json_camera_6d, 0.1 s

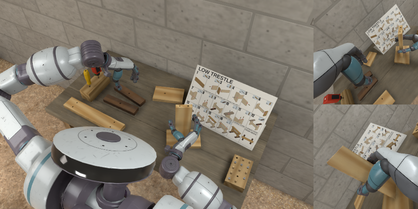R 127 79 1322, -18 -74 64, 98 -16 8, 98, tips 22 -1 153, 30 117 155, 6 117 155. L -139 -101 1255, 4 64 77, -78 50 -38, 60, tips 21 -18 153, 30 -98 155, 6 -99 155. Base. Camera 1222, -4 -64 -77
{"right": {"position": [0.127, 0.079, 1.322], "rotation": [-0.043, -0.647, -0.761, 0.983, -0.162, 0.083], "gripper": 0.098, "thumb": [0.022, -0.001, 0.153], "index": [0.030, 0.117, 0.155], "middle": [0.006, 0.117, 0.155]}, "left": {"position": [-0.139, -0.101, 1.255], "rotation": [0.627, 0.582, -0.518, -0.778, 0.504, -0.376], "gripper": 0.060, "thumb": [0.021, -0.018, 0.153], "index": [0.030, -0.098, 0.155], "middle": [0.006, -0.099, 0.155]}, "base": [0.000, 0.000, 0.000]}

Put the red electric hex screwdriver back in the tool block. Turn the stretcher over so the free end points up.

{"right": {"position": [0.123, 0.062, 1.336], "rotation": [-0.044, -0.649, -0.760, 0.983, -0.163, 0.083], "gripper": 0.087, "thumb": [0.022, 0.006, 0.153], "index": [0.030, 0.112, 0.155], "middle": [0.006, 0.112, 0.155]}, "left": {"position": [-0.139, -0.101, 1.255], "rotation": [0.627, 0.581, -0.519, -0.778, 0.504, -0.375], "gripper": 0.060, "thumb": [0.022, -0.018, 0.153], "index": [0.030, -0.098, 0.155], "middle": [0.006, -0.099, 0.155]}, "base": [0.000, 0.000, 0.000]}
